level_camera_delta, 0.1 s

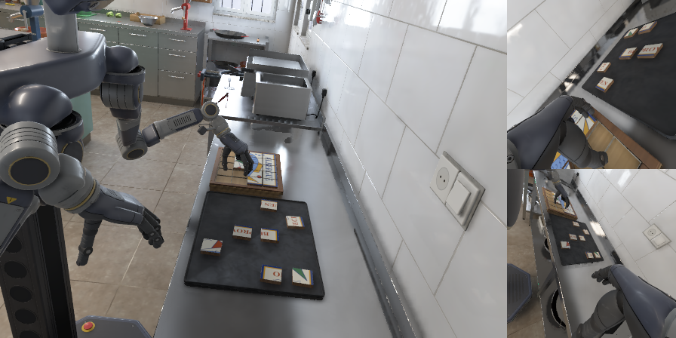R -183 441 516, 0 100 0, 76 0 66, 96, tips 15 -12 123, 21 106 124, 4 106 125, -13 107 122, -28 104 102. L 14 646 1250, 12 99 -4, -90 12 42, 72, tips 15 -3 124, 24 -90 125, 7 -91 126, -10 -40 65, -22 -40 58. Base. Camera 715, 6 45 89, 99 -12 0

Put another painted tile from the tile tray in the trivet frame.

R500500500 L493501446500519502500t500499500i500500500m500500500r500500500l501500501 B500500500
